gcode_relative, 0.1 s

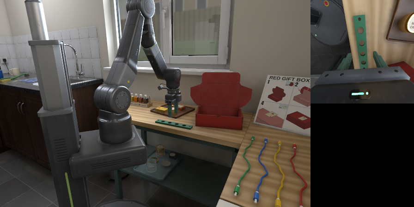R 407 166 834, 0 0 -100, 76 65 0, 66. Base. Camera -2 -811 1208, 28 92 -28, 95 -30 -3

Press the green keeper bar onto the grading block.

G4 P0
